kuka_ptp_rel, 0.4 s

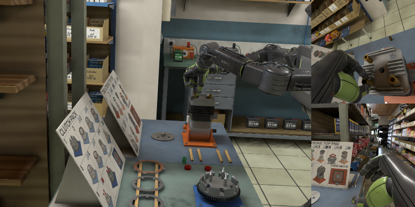R joints 60 84 -73 108 -165 0 -74, 540 -322 215, 48 62 -62, 86 -17 49, 47, tips 15 16 124, 21 78 126, 4 78 126, -13 78 122, -28 80 109. L joints 90 26 -78 78 97 -66 -14, 559 24 224, -1 0 -100, -42 91 1, 0, tips 14 -35 123, 19 -57 125, 6 -44 65, -10 -41 57, -21 -41 52. Torso joints 461. Base. Camera 733 1591 611, 0 -96 -27, -100 -1 5

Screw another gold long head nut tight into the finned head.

R: PTP_REL {A1 0.03, A2 -0.01, A3 -0.02, A4 0.04, A5 0.00, A6 0.05, A7 0.00}
R: GRIP(46.8)
L: PTP_REL {A1 -1.01, A2 -11.44, A3 6.12, A4 -24.45, A5 12.17, A6 -20.42, A7 -44.00}
L: GRIP(0.0)
L: SET_thumb({thumb_x -0.9, thumb_y 5.4, thumb_z 3.2})
L: SET_index({index_x -1.0, index_y -4.2, index_z 2.8})
L: SET_middle({middle_x -0.1, middle_y -1.0, middle_z -1.5})
L: SET_ring({ring_x -1.0, ring_y -0.8, ring_z -0.4})
